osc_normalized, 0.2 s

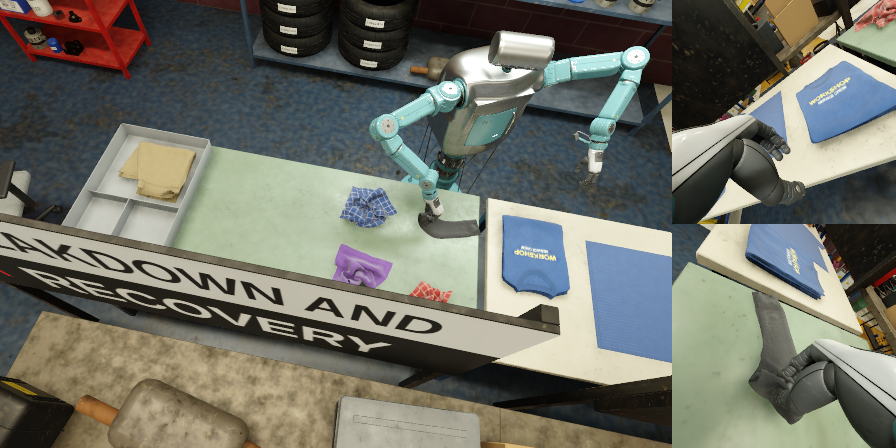R 360 -358 59, -20 -11 -97, 88 41 -23, 2, tips 16 40 123, 20 58 125, 4 56 124. L 462 279 222, 0 0 -100, -98 19 0, 44, tips 15 -18 124, 21 -76 125, 4 -76 126. Base. Camera 1024 -1097 1585, -42 19 -89, 32 95 5

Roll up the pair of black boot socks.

[0.035, 0.024, 0.019, -0.087, 0.172, 0.048, 1.00, 0.000, 0.000, 0.000, 0.000, 0.000, 0.000, 0.000, 0.000, 0.000, 0.000, 0.000, 0.000, 0.000, 0.000, 0.000, 0.09, 0.000, 0.000, 0.000, 0.000, 0.000, 0.000, 0.000, 0.000, 0.000, 0.000, 0.000, 0.000]
